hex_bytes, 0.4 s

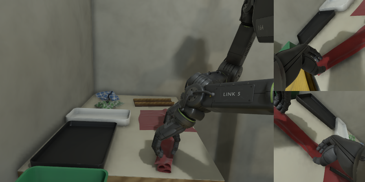R 161 329 734, 9 99 -5, -98 10 17, 23, tips 13 21 104, 18 57 105, 3 57 105, -10 57 102, -23 59 92. L 103 328 560, 10 99 2, 98 -9 -18, 23, tips 12 -21 104, 18 -57 106, 3 -57 105, -10 -57 102, -23 -59 92. Base. Camera 373, 1 24 97, 100 -2 0

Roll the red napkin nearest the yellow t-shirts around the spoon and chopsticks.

7F680C8017F38037FFBAB7FF8247FF8017E58038007E08008007E08008007DF8008017F880580C7FD801BA58017E58067FF837801800820800800827800800821800800800800
